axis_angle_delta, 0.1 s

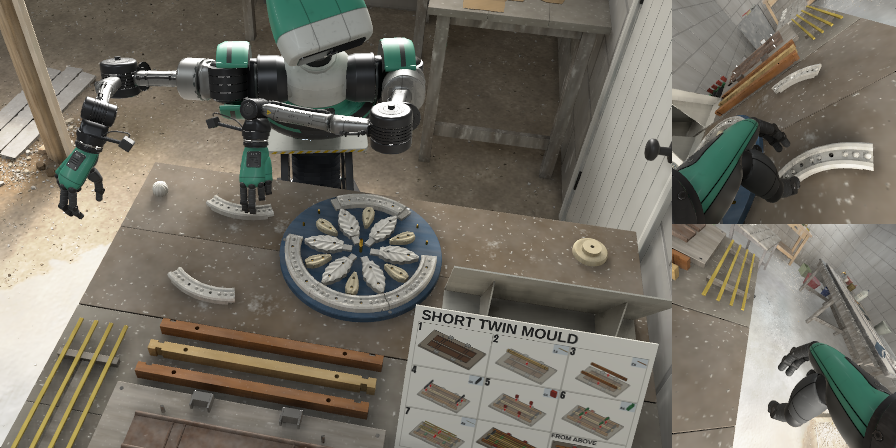R 399 -536 123, -1 0 -100, 77 -64 -1, 46, tips 15 16 124, 24 77 125, 6 77 125, -9 40 66, -21 39 59. L 332 -170 57, 0 0 -100, -100 6 0, 46, tips 15 -16 124, 24 -77 126, 6 -78 126, -10 -40 66, -22 -39 60. Base. Camera 1579 -47 1309, -68 5 -73, 5 100 1

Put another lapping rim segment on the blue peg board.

right position: 0.1 0.0 0.0; gripper: 4.7; thumb: 0.0 0.0 0.0; middle: 0.0 0.0 0.0; ring: 0.0 0.0 0.0; little: 0.0 0.0 -0.1
left position: -0.2 -0.3 -0.6; rotation: -0.65 0.73 -0.23 0.4; gripper: 4.6; thumb: 0.0 0.0 0.0; index: 0.0 0.0 0.0; middle: 0.0 0.1 0.0; ring: 0.0 0.0 0.0; little: 0.0 0.0 0.0
